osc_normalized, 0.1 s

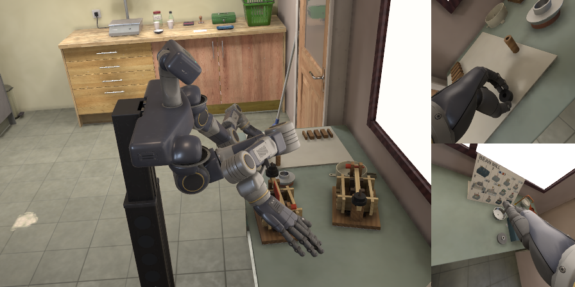R 318 -438 1144, -1 1 -100, 85 -53 -2, 28, tips 56 104 74, 27 141 100, 4 153 102, -18 144 97, -40 121 87. L 373 627 814, 0 1 -100, -95 31 0, 25, tips 15 -26 124, 24 -67 126, 6 -67 125, -10 -40 61, -20 -39 55. Base. Camera 163 -1288 1908, 0 88 -48, 100 -4 -7

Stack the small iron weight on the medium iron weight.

[0.000, 0.000, 0.000, 0.000, 0.000, 0.000, 0.42, 0.000, 0.000, 0.000, 0.000, 0.000, 0.000, 0.000, 0.000, 0.000, 0.000, 0.000, 0.000, 0.000, 0.000, 0.000, 0.004, -0.001, 0.063, 0.000, 0.000, 0.000, 0.78, 0.000, 0.000, 0.000, 0.000, 0.000, 0.000, 0.000, 0.000, 0.000, 0.000, 0.001, -0.006, -0.004, 0.000, -0.008, 0.000, 0.000, 0.000]
